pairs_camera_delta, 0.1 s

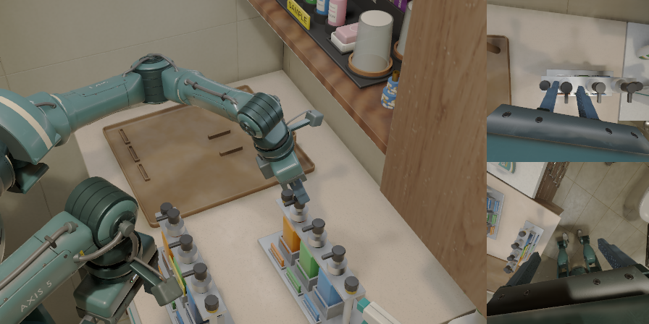R -148 207 829, 2 74 68, -39 63 -67, 110. L 106 53 1221, 37 63 68, 24 64 -73, 34. Base. Camera 1063, -2 -74 -67

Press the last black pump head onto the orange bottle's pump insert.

R: position x=+0 y=+0 z=+0 | L: position x=-32 y=-8 z=-23 rotation rx=+0.5 ry=+1.2 rz=+2.4 grip=+40 | base forward=+0 left=+0 turn_left=+0.0
